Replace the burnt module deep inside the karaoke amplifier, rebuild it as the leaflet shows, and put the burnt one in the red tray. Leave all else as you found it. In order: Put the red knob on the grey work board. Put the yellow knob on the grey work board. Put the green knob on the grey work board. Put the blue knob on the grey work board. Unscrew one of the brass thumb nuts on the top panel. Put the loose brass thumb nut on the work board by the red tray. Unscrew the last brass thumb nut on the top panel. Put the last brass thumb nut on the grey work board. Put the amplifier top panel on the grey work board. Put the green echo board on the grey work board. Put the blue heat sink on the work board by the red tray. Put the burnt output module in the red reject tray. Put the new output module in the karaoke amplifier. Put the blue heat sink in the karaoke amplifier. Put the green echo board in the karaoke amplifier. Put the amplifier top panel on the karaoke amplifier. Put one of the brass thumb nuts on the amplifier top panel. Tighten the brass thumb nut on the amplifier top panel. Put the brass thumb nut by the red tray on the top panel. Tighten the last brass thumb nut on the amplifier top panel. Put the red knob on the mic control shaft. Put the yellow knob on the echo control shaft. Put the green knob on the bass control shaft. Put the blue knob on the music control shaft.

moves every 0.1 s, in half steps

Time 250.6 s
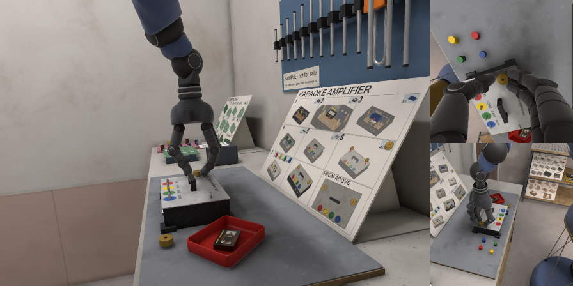C509 R487541417500600500600500492022t500477677i515521678m485521678e470394322

R499498497500412500500t500506500i500494500m500494500
R498496499500448500500t500506500i500494500m500499500
Rt500503499i500498499m500498499
Rt500505497i500496498m500495498
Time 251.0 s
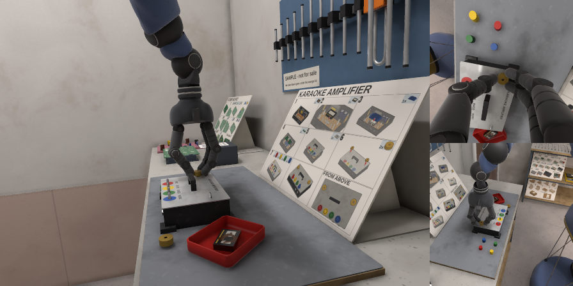C509 R487541416500600500594500533014t500482678i515517679m485518679e466391324

R497498501500500500500t500508496i500494497m500492497
Rt500507497m500494498
R497496501500508500500t500508497m500494498
R497496503500542500500t500509497i500494498m500493498e531522487
